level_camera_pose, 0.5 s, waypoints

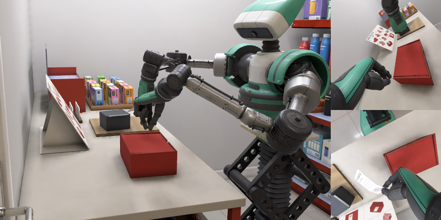R -106 311 1484, -58 56 60, 34 83 -44, 0, tips 15 42 124, 17 51 125, 6 45 63, -10 43 56, -22 42 51. L -47 306 1157, -14 98 15, 68 20 -71, 0, tips 15 -40 125, 24 -51 126, 6 -52 126, -10 -41 66, -22 -40 59. Base. Camera 1379, 0 22 98, 100 -1 0
R473578621442556560534583456000t500500500i500500500m500500500r500500500l500500500 L488576539486598515568520429000t500500500i500500500m500500500r500500500l500500500 B500500500

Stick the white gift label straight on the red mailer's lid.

R477579616482555581503583444000t504520492i504481491l501499501 Lt500495498i499504498m501503498r500500495l501500497
